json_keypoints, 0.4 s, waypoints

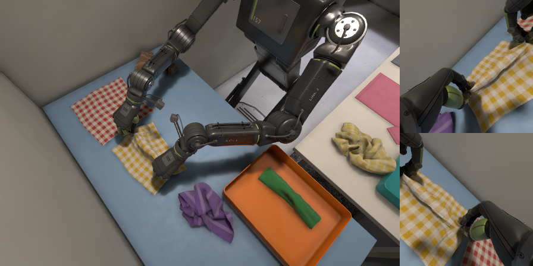R 655 -105 57, 6 1 -100, 98 18 6, 0, tips 15 43 123, 24 54 125, 6 53 124, -10 43 56, -22 42 51. L 649 102 56, 5 -1 -100, -98 17 -5, 0, tips 16 -44 121, 24 -57 124, 6 -56 124, -10 -43 56, -22 -42 51. Base. Camera 745 349 830, -34 -32 -88, -76 65 5
{"right": {"points": [648.2, -106.9, 177.2, 645.5, -107.1, 56.8, 665.2, -103.6, 58.0], "thumb": [15.4, 42.6, 122.8], "index": [23.6, 53.9, 124.7], "middle": [5.7, 53.4, 123.9], "ring": [-10.1, 42.6, 55.8], "little": [-21.8, 41.7, 51.0]}, "left": {"points": [642.5, 102.5, 175.4, 638.8, 103.3, 55.0, 658.5, 99.9, 56.0], "thumb": [15.8, -43.7, 121.5], "index": [23.5, -56.5, 124.3], "middle": [5.9, -55.6, 123.6], "ring": [-10.0, -43.3, 55.8], "little": [-22.0, -42.0, 50.8]}, "base": [0.0, 0.0, 0.000]}

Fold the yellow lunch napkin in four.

{"right": {"points": [650.3, -105.5, 170.8, 639.8, -107.1, 50.1, 672.9, -101.2, 51.8], "thumb": [15.4, 28.6, 123.8], "index": [23.6, 67.8, 125.7], "middle": [6.8, 67.4, 125.0], "ring": [-10.1, 40.6, 61.8], "little": [-21.8, 40.7, 54.0]}, "left": {"points": [642.4, 102.3, 175.4, 638.8, 103.1, 55.0, 658.5, 99.7, 56.1], "thumb": [17.0, -51.8, 118.3], "index": [22.3, -51.4, 122.2], "middle": [6.2, -51.4, 121.3], "ring": [-9.8, -43.6, 55.4], "little": [-21.6, -42.0, 50.7]}}
